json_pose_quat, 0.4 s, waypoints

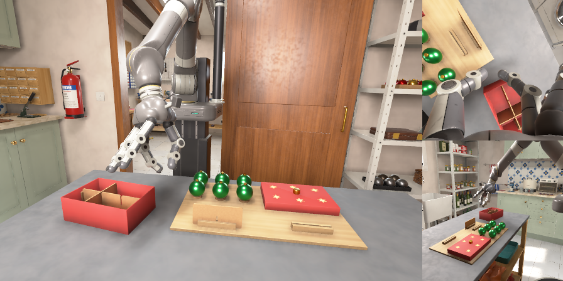R 689 161 169, 27 30 -91, 86 -49 10, 20, tips 0 -23 176, 30 125 157, 0 21 178, -30 124 157. Camera 1202 390 370, -95 -20 -24, -21 98 3
{"arm": {"position": [0.689, 0.161, 0.169], "rotation": [0.060, -0.841, -0.499, -0.198], "gripper": 0.020, "thumb": [0.000, -0.023, 0.176], "index": [0.030, 0.125, 0.157], "middle": [0.000, 0.021, 0.178], "ring": [-0.030, 0.124, 0.157]}}

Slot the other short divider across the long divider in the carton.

{"arm": {"position": [0.700, 0.244, 0.140], "rotation": [0.064, -0.719, -0.678, -0.142], "gripper": 0.021, "middle": [0.000, 0.020, 0.178], "ring": [-0.030, 0.124, 0.158]}}
